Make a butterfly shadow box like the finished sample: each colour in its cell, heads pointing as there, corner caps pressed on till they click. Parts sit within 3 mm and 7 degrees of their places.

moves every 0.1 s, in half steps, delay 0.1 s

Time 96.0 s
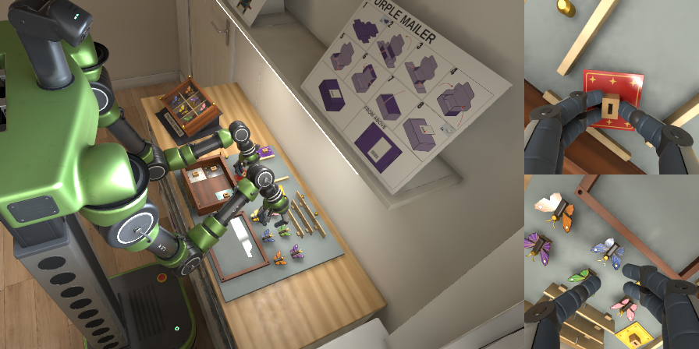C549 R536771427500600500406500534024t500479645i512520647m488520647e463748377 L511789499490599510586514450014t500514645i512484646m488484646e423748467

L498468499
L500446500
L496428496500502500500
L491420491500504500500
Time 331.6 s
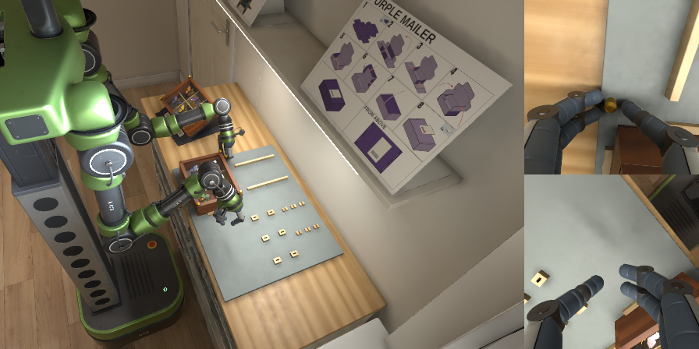C549 R497771426500600500403500526018t500482645i512517647m488517647e411753396 L489791527500600500544500410021t500520645i512482646m488481647e402748511

Lt500495500i500504500m500505500
Lt500495500i500504500m500505500
Lt500495500i500504500m500505500
Lt500495500i500504500m500505500
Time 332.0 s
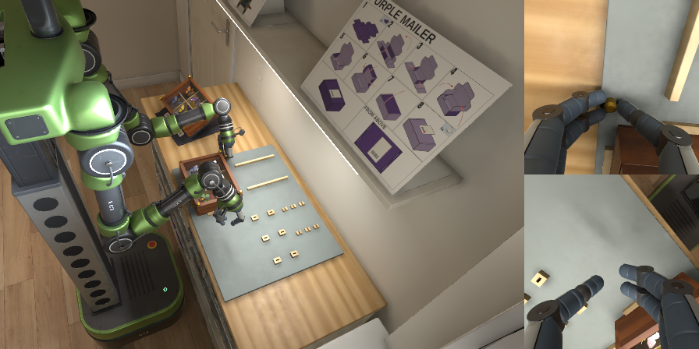C549 R497771426500600500403500526018t500482645i512517647m488517647e411753396 L489791527500600500544500410010t500514645i512486646m488487647e402748511

Lt500497500i500504500m500505500
Lt500499500i500501500m500501500
Lt500496498i500502499m500503498
hold
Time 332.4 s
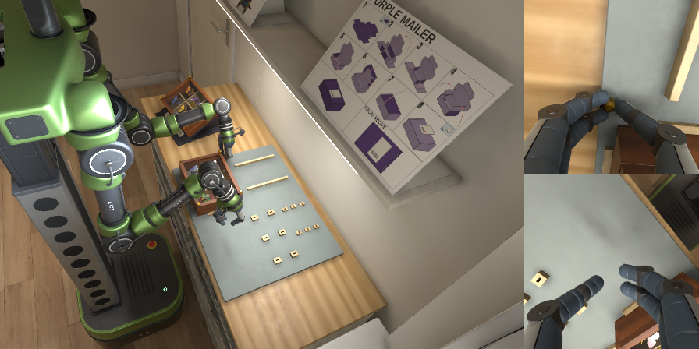C549 R497771426500600500403500526018t500482645i512517647m488517647e411753396 L489791527500600500544500410005t500512646i512489647m488490647e402748511

L498496499t500495498i500503499m500504498
L498488499m500504499
L498470499
L498448499
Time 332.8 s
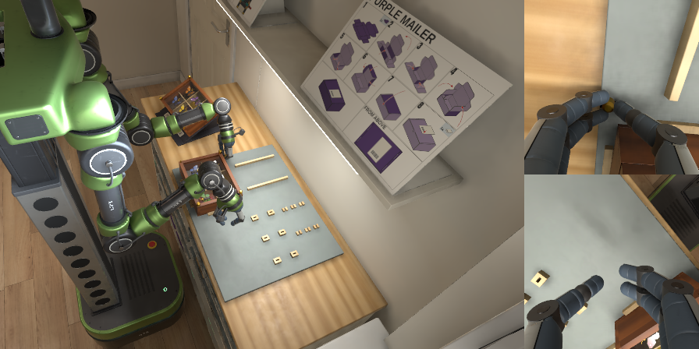C549 R497771426500600500403500526018t500482645i512517647m488517647e411753396 L489790527500600500544500410004t500510645i512489647m488490647e402748511

L498422499
L497400501
L489394495
L475404487500498500500
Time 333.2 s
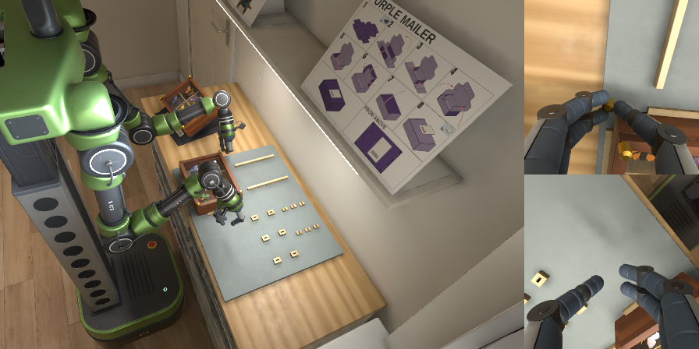C549 R497771426500600500403500526018t500482645i512517647m488517647e411753396 L489779527500600500544500410004t500510645i512489647m488490647e404747512

L449426472500494500500
L421446458501490498500
L398462444499488497500
L384474437499488497500
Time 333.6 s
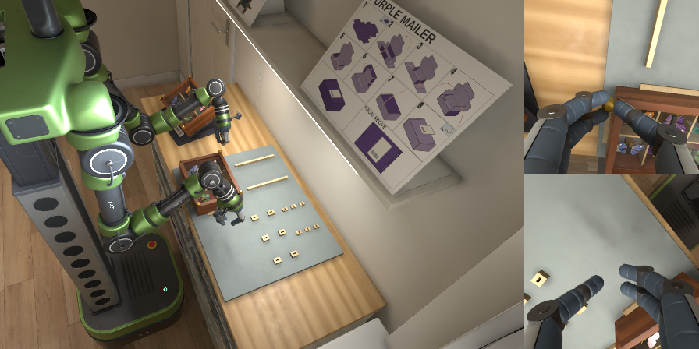C549 R497771426500600500403500526018t500482645i512517647m488517647e411753396 L483765523501600500546500411004t500510645i512489647m488490647e401748511

L379486433500488500500
L379496433500490504500
L381506433500492504500
L382516436500492504500
